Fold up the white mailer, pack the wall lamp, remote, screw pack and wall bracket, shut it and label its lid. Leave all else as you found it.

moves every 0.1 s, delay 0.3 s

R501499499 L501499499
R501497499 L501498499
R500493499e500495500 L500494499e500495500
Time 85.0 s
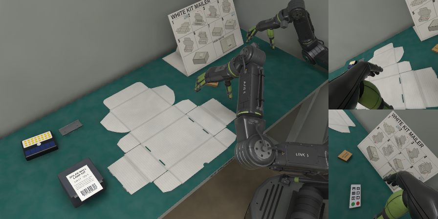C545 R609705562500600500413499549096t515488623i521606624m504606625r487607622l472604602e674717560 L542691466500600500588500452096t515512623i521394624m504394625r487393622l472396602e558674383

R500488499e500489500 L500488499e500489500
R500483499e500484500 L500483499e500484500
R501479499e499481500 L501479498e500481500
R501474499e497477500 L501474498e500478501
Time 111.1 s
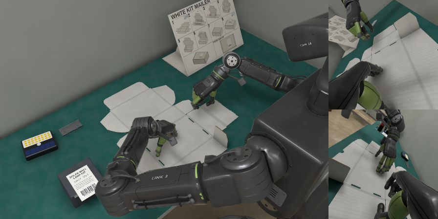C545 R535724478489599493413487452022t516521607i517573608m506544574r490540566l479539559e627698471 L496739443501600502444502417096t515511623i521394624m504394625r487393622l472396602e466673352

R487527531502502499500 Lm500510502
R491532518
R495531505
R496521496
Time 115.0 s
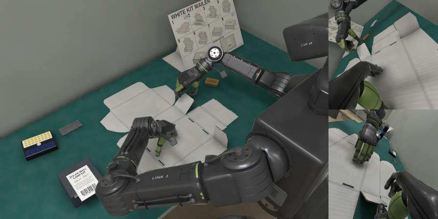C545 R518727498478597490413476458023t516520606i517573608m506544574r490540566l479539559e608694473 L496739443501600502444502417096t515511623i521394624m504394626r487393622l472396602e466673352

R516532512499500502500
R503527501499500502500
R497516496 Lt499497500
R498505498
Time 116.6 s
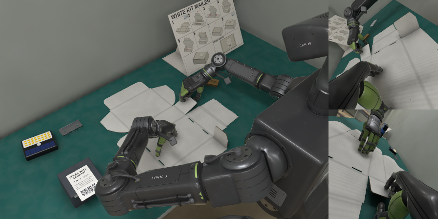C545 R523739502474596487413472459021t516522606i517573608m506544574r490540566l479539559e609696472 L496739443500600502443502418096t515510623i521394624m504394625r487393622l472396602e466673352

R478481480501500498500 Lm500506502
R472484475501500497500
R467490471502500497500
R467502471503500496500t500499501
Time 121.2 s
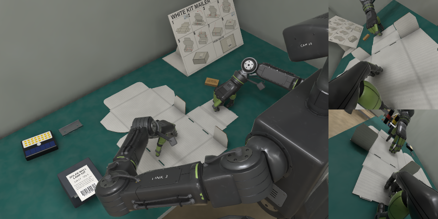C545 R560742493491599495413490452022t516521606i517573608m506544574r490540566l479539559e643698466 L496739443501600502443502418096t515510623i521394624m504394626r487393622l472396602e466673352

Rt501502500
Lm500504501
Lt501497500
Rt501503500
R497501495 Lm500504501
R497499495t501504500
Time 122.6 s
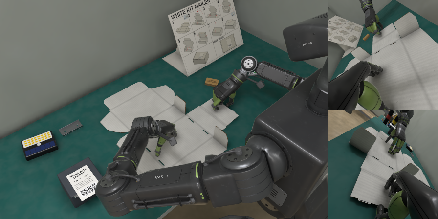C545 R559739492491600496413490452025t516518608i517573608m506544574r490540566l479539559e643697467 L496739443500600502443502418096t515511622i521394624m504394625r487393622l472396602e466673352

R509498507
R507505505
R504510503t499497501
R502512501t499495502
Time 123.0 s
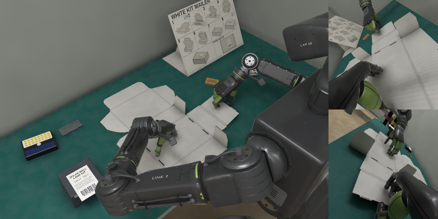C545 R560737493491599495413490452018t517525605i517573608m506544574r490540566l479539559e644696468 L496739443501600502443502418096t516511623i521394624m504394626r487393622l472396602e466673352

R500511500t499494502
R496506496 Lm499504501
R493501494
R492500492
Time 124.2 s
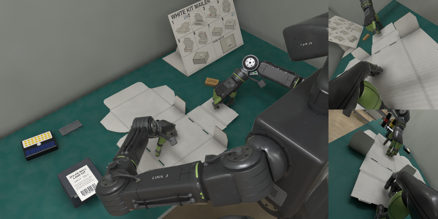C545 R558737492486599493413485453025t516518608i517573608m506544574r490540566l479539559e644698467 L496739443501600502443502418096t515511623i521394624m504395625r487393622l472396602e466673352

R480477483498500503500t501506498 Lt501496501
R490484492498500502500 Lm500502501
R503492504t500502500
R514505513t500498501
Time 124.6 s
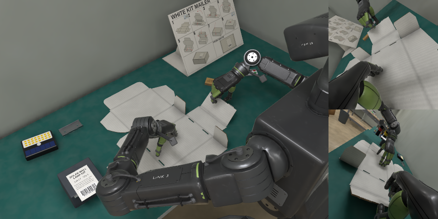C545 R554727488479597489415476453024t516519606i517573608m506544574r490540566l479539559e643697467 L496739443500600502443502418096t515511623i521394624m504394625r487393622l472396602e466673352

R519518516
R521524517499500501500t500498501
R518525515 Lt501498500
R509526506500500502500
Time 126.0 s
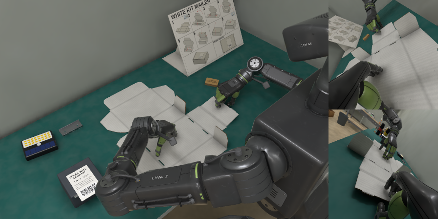C545 R560739494475596487416471454022t517522606i517573608m506544574r490540566l479539559e645699464 L496739443501600502443502418096t515510623i521394624m504394626r487393622l472396602e466673352

hold
R495497495499500501500 Lt500497501
R490494491498500502500 Lm500503501
R489488490497500504500
R490482491497500507500 Lt500498500
R489478491497500507500
R486474488497500505500
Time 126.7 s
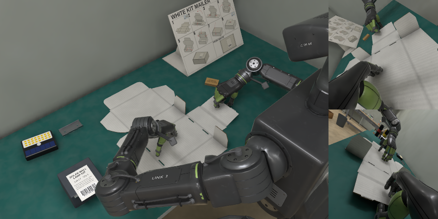C545 R558737491473595485417469455022t517521606i517573608m506544574r490540566l479539559e644700464 L496739443501600502443502418096t515510623i521394624m504394626r487393622l472396602e466673352

R482470485 Lt501497501
R478467482500500500500
R475466478502500497500
R472467476503500494500
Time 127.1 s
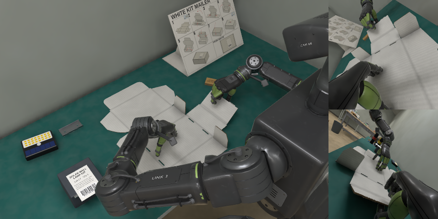C545 R552727487465592481420460456022t517521606i517573608m506544574r490540566l479539559e644701463 L496739443500600502443502418096t515510623i521394624m504394625r487393622l472396602e466673352

R469472473504500492500
R466478471505500491500
R464485468505500492500
R466490469504500493500 Lt500498500m499503501
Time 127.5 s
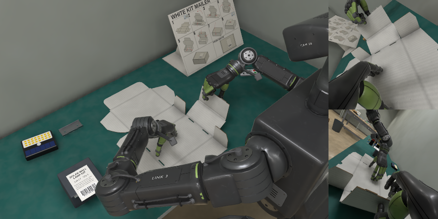C545 R543715479469594483418465455022t517521606i517573608m506544574r490540566l479539559e638699467 L496739443500600502443502418096t515510623i521394624m504394625r487393622l472396602e466673352

R479495481502500496500
R493498493501500499500
Rt499500500
R501499500
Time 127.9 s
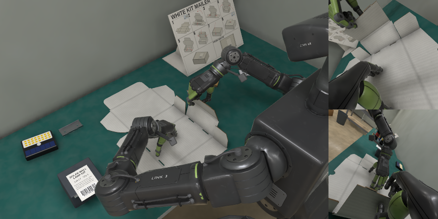C545 R527708465482598490414479453022t517521606i517573608m506544574r490540566l479539559e622697471 L496739443501600502443502418096t516510623i521394624m504393625r487393622l472396602e466673352

hold
hold
hold
hold
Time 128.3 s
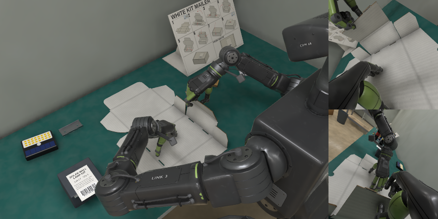C545 R527708465482598490414480453022t516521606i517573608m506544574r490540566l479539559e620697472 L496739443500600502443502418096t515510623i521394624m504393625r487393622l472396602e466673352

Rt501500500
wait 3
Lm500504501
hold
hold
R501499500
R511494509501500499500
R524488520501500498500 L500506496
R530482526503500495500t500501500 L497490494
R530480526505500491500 L494468491498498500500
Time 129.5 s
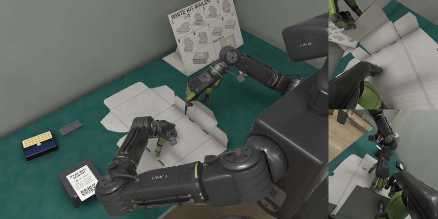C545 R527708465482598490414480453022t517521606i517573608m506544574r490540566l479539559e620697472 L496739443500600502443502418096t515510623i521394624m504393625r487393622l472396602e466673352

R520485516504500493500 L491460494499492500500t500501501m500500501
R508493505 L491471495500486500500t500503500m500497499
L491482497500482500500t500503500m500497499
R500499499500500499500t500499500 L491488499500481500500
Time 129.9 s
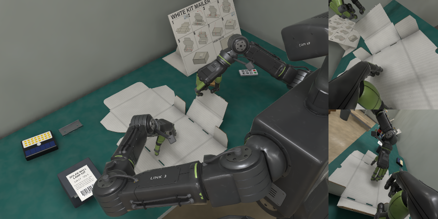C545 R538702475490599495413489453022t517521606i517573608m506544574r490540566l479539559e627691477 L495733441500600500444500417096t515509623i521394624m504397626r487393622l472396602e464670350

L492491499499481500500
L492492499499482500500
L492492499500482500500
L492492499500481500500
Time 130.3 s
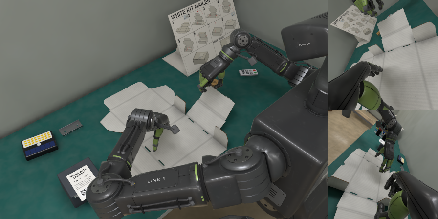C545 R540700477493600496412491452022t517522606i517573608m506544574r490540566l479539559e627689479 L490724440500600500467500406096t515512623i521394624m504394625r487393622l472396602e463666345

L492492499500481500500e500499500
L491492499500481500500e499497500
L491492499500482500500e500500501
L492492499500482500500
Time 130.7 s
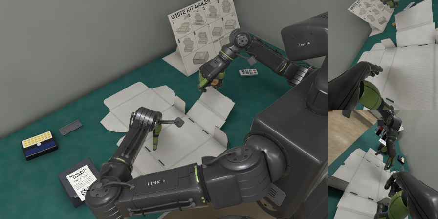C545 R540700477493600496412492452022t517521606i517573608m506544574r490540566l479539559e627689479 L487721440500600500491500400096t515512623i521394624m504394625r487393622l472396602e463666342

L495494499500488500500
hold
hold
hold
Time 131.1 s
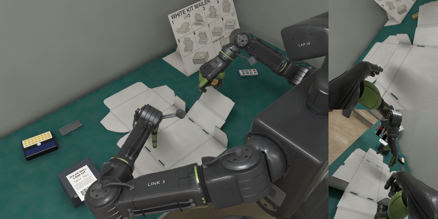C545 R540700477493600496412492452022t517521606i517573608m506544574r490540566l479539559e627689479 L482718440500600500523500403096t515512623i521394624m504394625r487393622l472396602e463666342

hold
L501499499
R502499499 L502499498
hold
L501499499
hold
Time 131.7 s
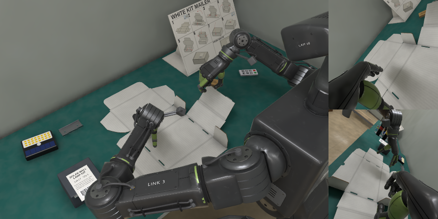C545 R540700477493600496412492452022t517521606i517573608m506544574r490540566l479539559e627689479 L482717440500600500526500404096t515512623i521394624m504394625r487393622l472396602e463666343

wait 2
Li499500500m500513500r500505501
Li497500500m500539491r500528499l501515506
Li495500500m501557468r501560478l505546502
Li495500500m502547454r502559452l507563478
Lm502523460r504535447l506548454
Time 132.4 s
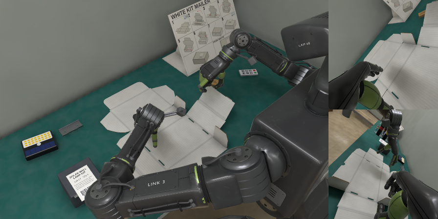C545 R540700477493600496412492452022t517521606i517573608m506544574r490540566l479539559e627689479 L482717439500600500526500404096t515512623i521394624m504396625r488394622l472396602e463666342

Lm501506479l503520458
Lm501501493r500500488l500500479
Lr500500497l500498494
Lm500500499l500499497
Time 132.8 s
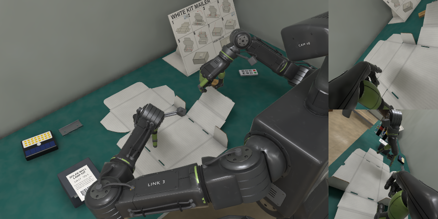C545 R540700477493600496412492452022t517521606i517573608m506544574r490540566l479539559e627689479 L482717440500600500526500404072t515512623i516395624m505454588r490458588l477453595e463666342

Rt500501500i500501500 Ll501500498
Rt515509503i499511505m500500508r500500502
Rt538527500i501533508m498514535r499499517l500499507 Ll501500499
Rt548546489i503557497m497559550r496528548l496509531
Rt536559474i506556485m498602523r492580545l486545544
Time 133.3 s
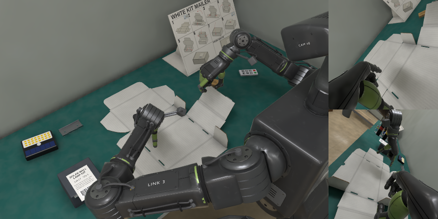C545 R540700477493600496412492452022t517521606i517573608m506544574r490540566l479539559e627689479 L482717440500600500526500404072t515512623i515395624m506456575r490460566l478461561e463666342

Rt506559466i508534485m500591496r493599515l480575524
Ri508515489l482570498
Rt489519487i505504496r500525488l491536487
Ri502492506m501498501r501506495l500511492
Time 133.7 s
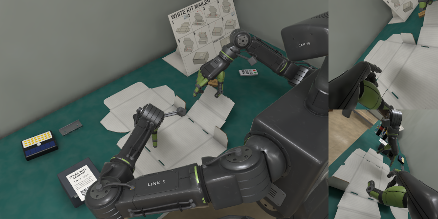C545 R541700477493600496412492452035t568563599i519628609m503598627r487566615l476548591e627689479 L482717440500600500526500404072t515512623i515395624m506456575r490460566l479461560e463666342

Rt501499502i498468515m501478511r501490506l502499501
Rt503495504i497449509m501454511r502469509l506483507
Rt503494505i498452498m500448503r503450504l507464506
Rt503495504i499472494m500461494r503457497l507461498
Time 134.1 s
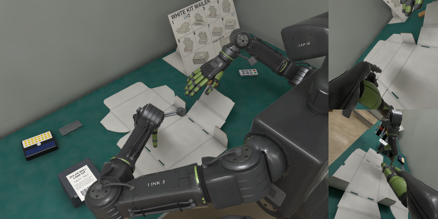C545 R540700477493600496412492452027t561602574i526640600m504647608r483636606l458615592e627689479 L482717439500600500526500404072t515512623i515395624m506456575r490460566l479461560e463666342

Rt501499502r502473491l505471492
Ri500496498m500493496
Rt501500500m500497497
hold
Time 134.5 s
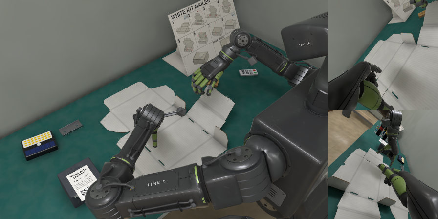C545 R540700477493600496412492452000t564596579i523585607m505592616r486589611l466582598e627689479 L482717440500600500526500404072t515512623i515395624m506456575r490460566l479461560e463666342

Rt502498500m500499499
hold
Rt499500500
L501499499500499500500t500497501i500506502
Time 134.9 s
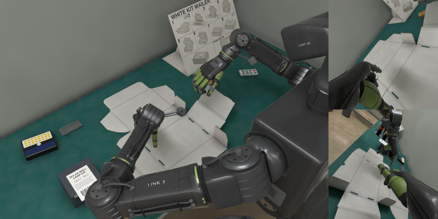C545 R540700477493600496412492452000t565596580i523581605m505584611r487578606l469568591e627689479 L482717439500600500526500404072t515512623i515395624m506456575r490460566l479461560e463666342

L497500499499494500500t500489501i500517498
L493503498499488499500t500489501i500516498
L491505498499484499500t499488500i500512494
L490505498499483499500t500491496i501512484
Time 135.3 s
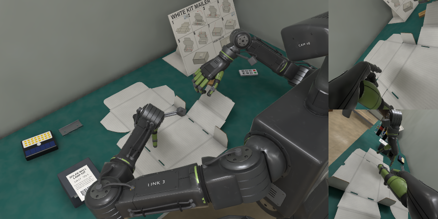C545 R540700477493600496412492452000t565595580i523581605m505584611r487578606l469568591e627689479 L482717439500600500527500404071t515512623i515396624m506456575r490460566l479461560e463666342

L490504498499483499500t500489490i501512486
L489504498499484499500t501488483i501510490
L490505498499484499500t500490485i500502497
L490505497499484499500t500492494i500502499
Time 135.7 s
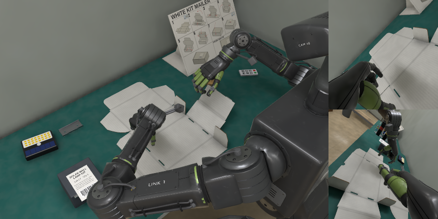C545 R540700477493600496412492452000t564596580i523581605m505584611r487578606l469568591e627689479 L478719439502600499547498412045t515497624i515417618m506456575r490460566l479461560e463669344

L490504497499484499500t499494501i501509497m500500498r500499498l500500499
L490504498499483499500t500496499i500502500m500500499r500499500l500501500
L490504498499483499500t501495497i501504499m500500499r500500499l500500499e501502509
L490505497499484499500t500505498i499496501m500500501r500500501l500500501
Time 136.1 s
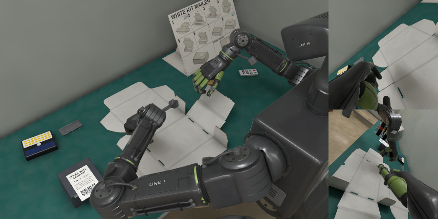C545 R540700477493600496412492452000t564596580i523581605m505584611r487578606l469568591e627689479 L473722438504600499567496426027t516483607i516425608m506456575r490460566l479461560e464671346

L490505498499484499500t501500499
L490504498499484499500
L490504497499484499500
L490505497499484499500t500499500
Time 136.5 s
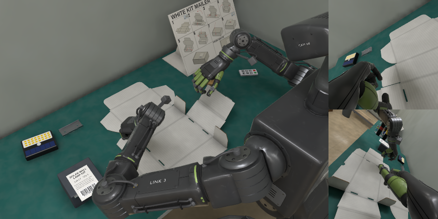C545 R541700477493600496412492452000t564596580i523581605m505584611r487578606l469568591e627689479 L469724437507600499583494445020t516479607i517430607m506456573r490460565l479461559e465673349

L490505498499483499500
L490504498499483499500
L490504497498484499500
L490504497499484499500
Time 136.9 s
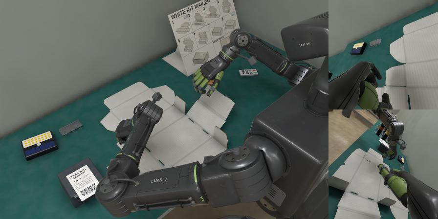C545 R541700477493600496412492452000t564596580i523581605m505584611r487578606l469568591e627689479 L464727436509600499594491468022t517479606i517427607m506456574r490460566l479461560e467675352

L490507498499484499500
L490512498499484499500e504503511
L494517499499489499500
L498521500500495500500
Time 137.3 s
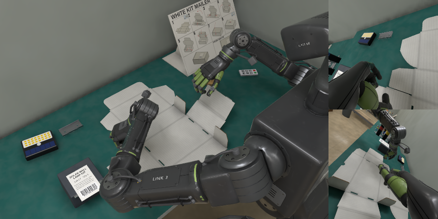C545 R541700477493600496412492452000t564596580i523581605m505584611r487578606l469568591e627689479 L460729435511599500599489492022t517479607i517427607m506456574r490460566l479461560e468677356

L501525500
L502524500
L508515505
L515505509
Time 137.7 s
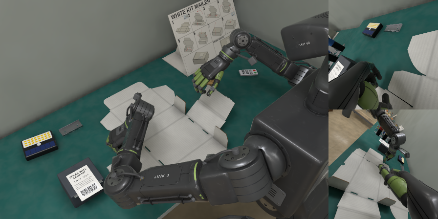C545 R540700477493600496412492452000t564596580i523581605m505584611r487578606l469568591e627689479 L457736435513599501599487509022t517479607i517427607m506456574r490460566l479461560e470680359

L519502512500500500500
L520502513i500501501
L521502513
L521502512i500502502e507502516
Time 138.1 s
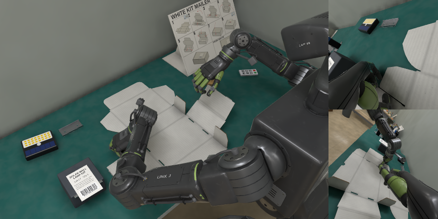C545 R541700477493600496412492452000t564596580i523581605m505584611r487578606l469568591e627689479 L460743437512599502599488509022t517479607i517426607m506456574r490460566l479461560e473683362

L521502512
L520501512i500503502
L511490505500504500500
L501477496500509502500
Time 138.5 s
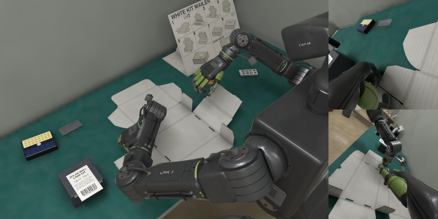C545 R541700477493600496412492452000t564596580i523581605m505584611r487578606l469568591e627689479 L466743442511599502599489510023t517479607i516426607m506456574r490460566l479461560e476685368

L495469493500513504500
L498470494500516505500i500499499
L500471496500517506500e487484490
L501473498501517506500e487483490
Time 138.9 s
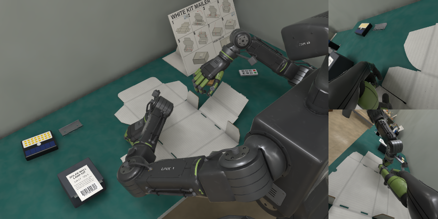C545 R541700477493600496412492452000t564596580i523581605m505584611r487578606l469568591e627689478 L472740446510599501599490506021t517479607i516428609m506456574r490460566l479461560e476684369

L500482499500512504500e492489493
L500493499
hold
hold
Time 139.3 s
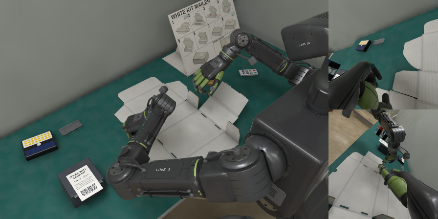C545 R541700477493600496412492452000t564596580i523581605m505584611r487578606l469568591e628689478 L470726444501600500598499479022t517479607i517428608m506456574r490460566l479461560e470677364

R499509490504501494500 L500500500501508500500
R497520481507502488500 L500500501502516500500
R496526478508503486500 L498501500502518500500
R496530479507503487500 L499501500501518500500
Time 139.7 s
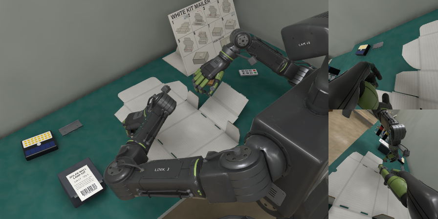C545 R541700477493600496412492452000t564596580i523581605m505584611r487578606l469568591e628689479 L470725444500600499597500475022t517479607i517428608m506456574r490460566l479461560e470676364

R495537484505501491500 L499501501501518500500
R495543489502500496500 L499500502502518500500
R496545492501500499500 L499500501502518500500
R496544494 L500501501502519501500e495492487
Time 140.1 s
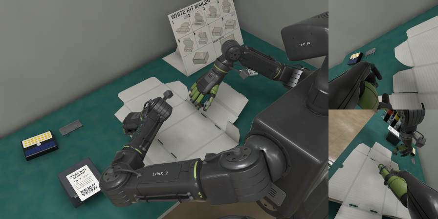C545 R540710470510599505411511456000t564596580i523581605m505584611r487578606l469568591e622691478 L469725444500600501589501454022t517479607i517428608m506456574r490460566l479461560e467674358

R497536496 L500501501502519501500
R499526498 L499500501502518500500
R501520499 L498500502501518500500
R501517499 L499500502501518500500
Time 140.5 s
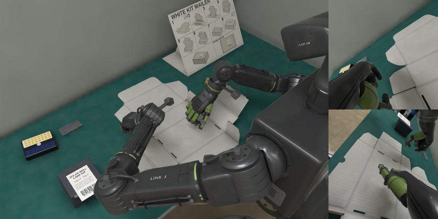C545 R537729466517598508412518457000t564596580i523581605m505584611r487578606l469568591e621697472 L469726445500600503573502432022t517479607i517428608m506456574r490460566l479461560e465672351

R501510500 L499500502502518500500
L499501501502518500500
Rm500504504 L498501502502518500500
L498501503502518501500
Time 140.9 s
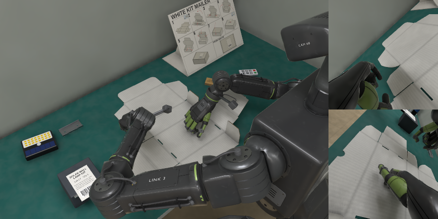C545 R536740465515599508411517457000t564596580i523581605m505582609r487578606l469568591e622699469 L468727447500600504548504412022t517479607i517428608m506456574r490460566l479461560e464669347

Rm500505505 L498501502501518501500
Rm499506505 L498501502501518500500
Rm499507505 L498501502501518500500
Rm499507505 L498500503502518501500
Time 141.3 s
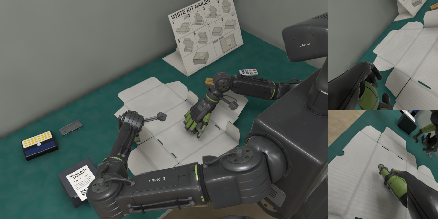C545 R536740465514599508411516457000t564596580i523581605m505581608r487578606l469568591e623700469 L467728447502600506525506403022t517479607i517428608m506456574r490460566l479461560e463666346

Rm499508506 L499501503502519501500
L498501502501519501500
Rm499509506 L498501502501518501500
Rm499510506 L499501503501518501500
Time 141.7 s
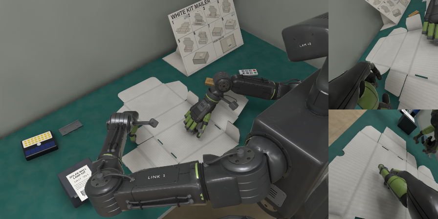C545 R536740465514599508411515457000t564596580i523581605m505581609r487578606l469568591e623700469 L466728448503600507498507400022t517479607i517428608m506456574r490460566l479461560e462664347

R503507500 L498501502501519501500
Rm499511506 L498501503501519500500
L498501503501519500500
Rm499512505 L498501502501517501500
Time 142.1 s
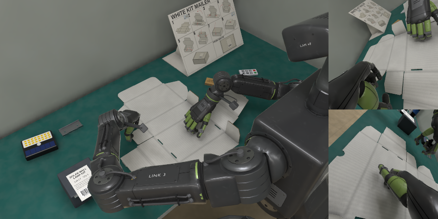C545 R536740465513599508411515457000t564596580i523581605m505581610r487578606l469568591e623700469 L465729450504600508467509406022t517479607i517428608m506456574r490460566l479461560e463666351

Rm499513505 L499500501501510501500
hold
Rm499514505 L500499500500501500500
hold
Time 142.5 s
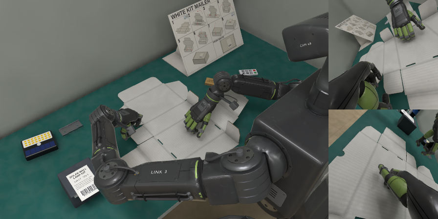C545 R536740465513599508411515457000t564596580i523581605m505581610r487578606l469568591e623700469 L465730451507599508445510417022t517479607i517428608m506456574r490460566l479461560e465669358

Rm499514505
Rm499515505
hold
Rm499516505 L499500500
